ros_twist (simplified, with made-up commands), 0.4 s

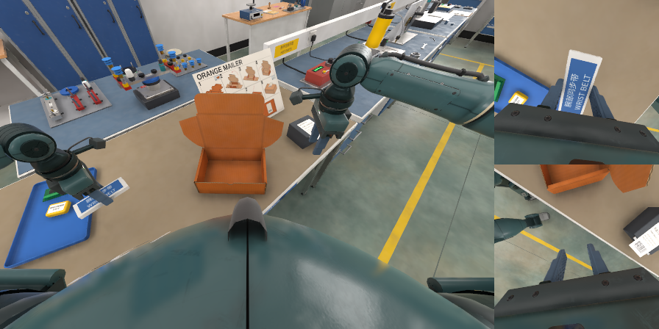R 450 -194 1013, 0 0 -100, 100 -2 0, 40. L 335 412 926, 1 -1 -100, -67 -74 0, 49. Base. Head 0 52. Camera 104 0 1362, 62 0 -79, 0 -100 0

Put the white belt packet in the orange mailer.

right_twist: {linear: {x: 0.000, y: 0.000, z: 0.000}, angular: {x: 0.00, y: 0.00, z: 0.00}}
right_gripper: {position: 0.040}
left_twist: {linear: {x: 0.088, y: -0.212, z: 0.001}, angular: {x: 0.00, y: 0.01, z: 0.39}}
left_gripper: {position: 0.046}
cmd_vel: {linear: {x: 0.000, y: 0.000}, angular: {z: 0.000}}
head: {pan: 0.00, tilt: 0.00}
